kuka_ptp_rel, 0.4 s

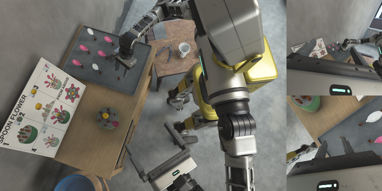R joints 24 44 -39 118 49 -81 5, 416 -161 138, 28 28 -92, 69 -73 -1, 46. L joints 6 74 40 124 -43 63 -34, 332 234 578, 43 -89 -16, -90 -40 -19, 110. Torso joints 475. Base. Camera 356 283 1113, -4 -29 -96, -99 12 0

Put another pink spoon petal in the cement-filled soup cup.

R: PTP_REL {A1 -14.55, A2 6.57, A3 11.55, A4 5.61, A5 -11.74, A6 -1.88, A7 30.84}
L: PTP_REL {A1 -0.05, A2 -0.07, A3 0.00, A4 0.05, A5 -0.06, A6 0.00, A7 -0.01}
